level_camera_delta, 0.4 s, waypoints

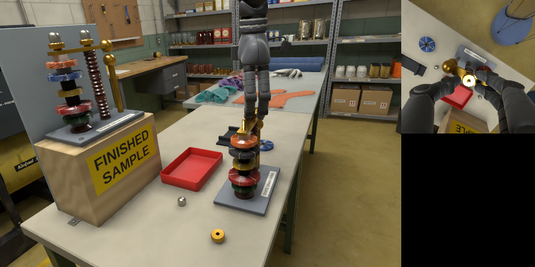R 114 205 587, 0 100 0, 0 0 -100, 29, tips 0 -27 177, 15 25 178, -15 25 178. Base. Camera 1306, -3 41 91, 100 8 0

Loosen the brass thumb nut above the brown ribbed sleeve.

R501500499500587500501t500501500i500500500m500500500 B500500500
